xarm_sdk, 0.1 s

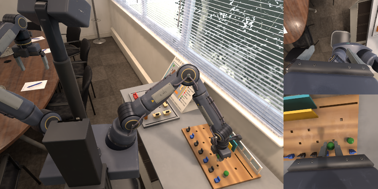R -52 -671 90, 3 -21 -98, -99 -15 0, 22. L 276 269 514, 0 0 -100, 0 -100 0, 110. Base. Camera -568 -225 958, 79 -5 -62, -8 -100 -2
right.set_servo_cartesian([-51.7, -671.3, 89.9, -180.0, -12.2, -81.7])
right.set_gripper_position(173)
left.set_servo_cartesian([275.9, 268.9, 513.9, -179.8, 0.0, 0.0])
left.set_gripper_position(850)
base.move(0.0, 0.0, 0.0)

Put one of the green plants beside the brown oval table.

right.set_servo_cartesian([-5.3, -658.5, 115.3, -179.9, -12.1, -81.6])
right.set_gripper_position(3)
left.set_servo_cartesian([276.1, 269.5, 513.7, -179.9, 0.0, 0.0])
